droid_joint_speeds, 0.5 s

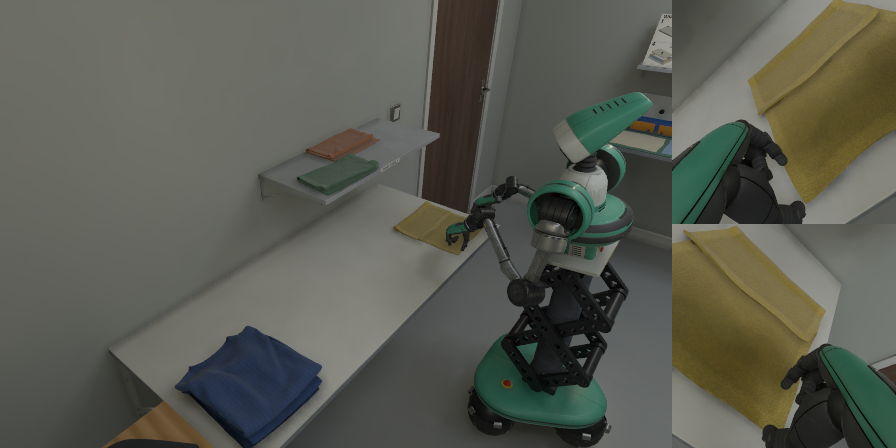R joints 6 25 -22 129 7 -85 28, 424 -144 40, 0 -2 -100, 100 7 -1, 28, tips 15 17 124, 15 76 125, 6 44 74, -10 40 66, -21 39 60. L joints 4 18 -25 130 -1 -87 27, 411 112 41, 0 0 -100, -100 6 0, 28, tips 15 -17 124, 15 -76 125, 7 -44 74, -10 -40 66, -22 -39 60. Torso joints 262. Base. Camera -263 1669 1170, 55 -65 -53, -77 -64 -2

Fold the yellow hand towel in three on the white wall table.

[-0.09, 0.05, 0.04, -0.06, 0.01, 0.15, -0.01, 0.71, 0.000, 0.000, 0.000, 0.000, 0.000, 0.000, 0.000, 0.000, 0.000, 0.000, 0.000, 0.000, 0.000, 0.000, 0.000, -0.04, -0.02, -0.06, -0.09, -0.07, 0.12, 0.04, 0.71, 0.000, 0.000, 0.000, 0.000, 0.000, 0.000, 0.000, 0.000, 0.000, 0.000, 0.000, 0.000, 0.000, 0.000, 0.000, 0.000, 0.000, 0.000, 0.000]
